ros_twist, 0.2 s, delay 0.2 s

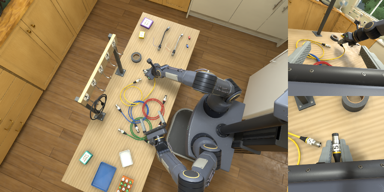R 580 -200 72, 55 -16 -82, -28 -96 0, 17. L 435 113 197, 65 -75 -7, -67 -62 41, 110. Base. Camera 403 282 1222, 11 -26 -96, -93 -37 -1

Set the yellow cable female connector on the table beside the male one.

right_twist: {linear: {x: -0.006, y: -0.017, z: -0.087}, angular: {x: -0.01, y: 0.01, z: -0.08}}
right_gripper: {position: 0.000}
left_twist: {linear: {x: 0.000, y: 0.000, z: 0.000}, angular: {x: 0.00, y: 0.00, z: 0.00}}
left_gripper: {position: 0.110}
cmd_vel: {linear: {x: 0.000, y: 0.000}, angular: {z: 0.00}}
